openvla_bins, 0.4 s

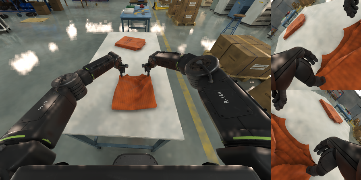R 97 -139 745, 1 69 72, -20 -70 68, 44, tips 12 11 105, 18 68 105, 3 68 105, -10 68 102, -23 70 92. L -105 -132 744, -1 71 70, -16 69 -70, 44, tips 13 -11 104, 18 -68 105, 4 -68 105, -11 -68 102, -23 -70 92. Base. Head 0 50. Camera 1359, 0 -64 -77

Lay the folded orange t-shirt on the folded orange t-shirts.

127 138 141 118 132 130 140 128 128 128 128 128 128 128 128 128 128 128 128 128 128 128 128 137 139 121 127 129 140 128 128 128 128 128 128 128 128 128 128 128 128 128 128 128 128 128 128 128 128
